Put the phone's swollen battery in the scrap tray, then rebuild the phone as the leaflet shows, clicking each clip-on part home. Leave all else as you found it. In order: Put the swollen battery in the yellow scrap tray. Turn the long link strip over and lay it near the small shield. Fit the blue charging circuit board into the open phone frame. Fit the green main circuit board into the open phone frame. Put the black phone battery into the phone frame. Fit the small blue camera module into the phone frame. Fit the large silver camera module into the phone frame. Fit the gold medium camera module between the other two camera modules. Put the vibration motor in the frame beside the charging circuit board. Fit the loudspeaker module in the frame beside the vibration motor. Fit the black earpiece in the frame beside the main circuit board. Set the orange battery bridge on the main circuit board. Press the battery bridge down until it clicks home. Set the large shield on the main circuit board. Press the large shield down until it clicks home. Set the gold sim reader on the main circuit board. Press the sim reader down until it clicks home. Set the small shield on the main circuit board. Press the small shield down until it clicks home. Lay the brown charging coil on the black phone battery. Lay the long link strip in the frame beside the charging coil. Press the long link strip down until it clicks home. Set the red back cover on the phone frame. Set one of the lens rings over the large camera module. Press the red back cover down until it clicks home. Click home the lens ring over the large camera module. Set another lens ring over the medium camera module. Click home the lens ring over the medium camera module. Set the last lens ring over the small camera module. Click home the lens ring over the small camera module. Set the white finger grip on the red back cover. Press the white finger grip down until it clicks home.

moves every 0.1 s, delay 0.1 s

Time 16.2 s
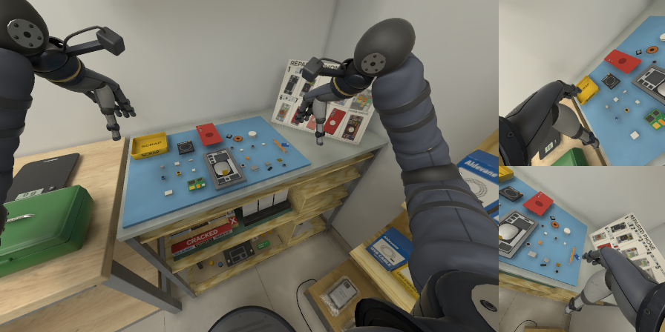C542 R540558353500600500475500597096t515488623i521606624m504606625r487607622l472604602e601567316 L422549345500600500525500403096t515512623i521394624m504394625r487393622l472396602e388558282

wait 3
R500501500e502498497 L500501500e499499498
Re504496496 Le498498496
Re505495495 Le497497496
Re505495494 Le497497496
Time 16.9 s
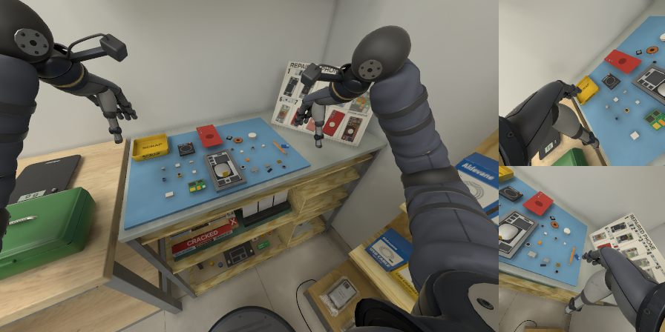C542 R540560353500600500475500597096t515488623i521606624m504606625r487607622l472604602e602568315 L422551345500600500525500403096t515512623i521394624m504394625r487393622l472396602e388560281

Re506492493 Le497495495
Re507492492 Le497495495
Re507491491 Le497494494
Re508490490 Le496493493
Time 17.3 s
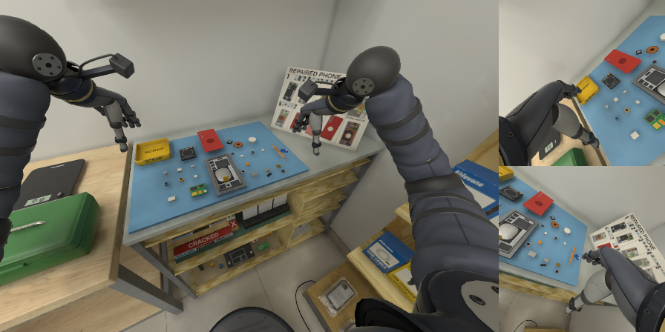C542 R540567353500600500475500597096t515488623i521606624m504606625r487607622l472604602e604572312 L422558345500600500525500403096t515512623i521394624m504394625r487393622l472396602e387564279

Re508489490 Le496493493
Re507489491 Le497493493
Re506489491 Le497493493
Re506488490 Le498492493
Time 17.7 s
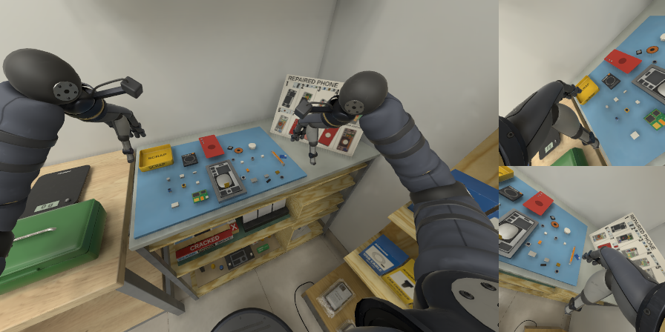C542 R540575353500600500475500597096t515488623i521606624m504606625r487607622l472604602e607575308 L422566345500600500525500403096t515512623i521394624m504394625r487393622l472396602e385569277

Re507487490 Le498492492
Re507486490 Le497491492
Re506487490 Le498491492
Re505486490 Le498491492
